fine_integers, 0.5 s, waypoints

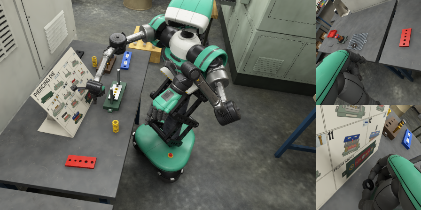R 546 -138 912, 0 0 -100, -51 -86 0, 10, tips 18 28 106, 18 63 108, 6 44 71, -10 40 63, -21 40 57. L 500 339 1189, 0 0 -100, -100 0 0, 72, tips 15 12 123, 16 -105 124, 6 -43 75, -10 -40 66, -21 -39 60. Base. Camera 930 758 1849, -50 -50 -70, -78 62 11
54599,-13840,91169,30267,-8320,40,1032,1768,2789,10610,1776,6283,10815,620,4359,7074,-1033,4022,6310,-2147,3994,5671,49992,33892,118916,22201,-22169,42,7172,1515,1231,12299,1558,-10549,12381,619,-4332,7475,-975,-4000,6611,-2136,-3909,6005,0,0,0

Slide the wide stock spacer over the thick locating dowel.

48284,-16121,92242,26659,-16488,-36,855,1754,2866,10558,1805,6065,10674,615,4361,7067,-1047,4029,6295,-2108,3996,5661,49971,33864,118899,22208,-22171,31,7148,1507,1204,12307,1573,-10568,12421,621,-4331,7464,-1024,-3950,6625,-2114,-3919,6002,-10,3,0
